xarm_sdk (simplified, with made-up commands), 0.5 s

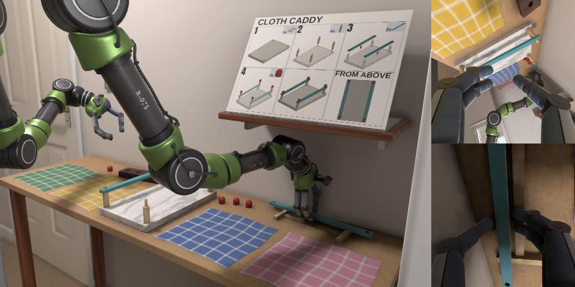R 676 -425 30, 14 -16 -98, -98 10 -15, 30, tips 0 -24 145, 12 23 146, -12 23 146. L 514 253 216, 9 -66 -74, 83 -36 42, 29, tips 0 24 145, 12 -23 147, -12 -23 147. Base. Camera -332 -792 501, 79 56 -24, 58 -81 1
right.set_servo_cartesian([676.1, -424.7, 30.1, -171.1, -8.0, -97.0])
right.set_gripper_position(201)
right.move_thumb(0.0, -24.0, 145.0)
right.move_index(11.5, 22.8, 146.3)
right.move_middle(-11.5, 23.1, 146.2)
left.set_servo_cartesian([514.0, 253.0, 216.1, 150.8, 31.4, 50.3])
left.set_gripper_position(198)
left.move_thumb(0.0, 23.6, 145.1)
left.move_index(11.5, -22.9, 146.6)
left.move_middle(-11.5, -22.8, 146.5)
base.move(0.0, 0.0, 0.0)

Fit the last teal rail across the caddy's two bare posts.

right.set_servo_cartesian([676.0, -424.6, 27.7, -173.2, -8.0, -96.9])
right.set_gripper_position(202)
right.move_thumb(0.0, -24.0, 144.9)
right.move_index(11.5, 22.4, 146.2)
right.move_middle(-11.5, 23.2, 146.1)
left.set_servo_cartesian([513.9, 253.0, 216.1, 150.8, 31.4, 50.3])
left.set_gripper_position(203)
left.move_thumb(0.0, 23.9, 145.2)
left.move_index(11.5, -23.0, 146.6)
left.move_middle(-11.5, -22.6, 146.5)
